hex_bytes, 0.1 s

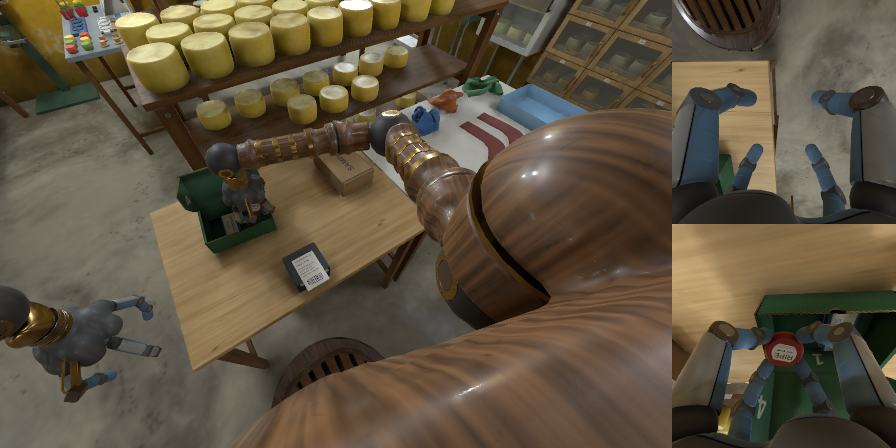R -283 697 524, -4 97 23, -93 -12 35, 52, tips 0 -37 178, 37 0 178, 0 35 178, -35 0 178. L -482 638 81, 1 100 0, -22 0 -97, 108, tips 0 64 178, 64 0 179, 0 -64 179, -64 0 179. Base. Camera 814, 0 84 54, 100 0 0

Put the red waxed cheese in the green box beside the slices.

8238A882A7D783A7CDCED800800800800800800800800800800800800800800800800800800717800800800800800800800800800800800800800800800
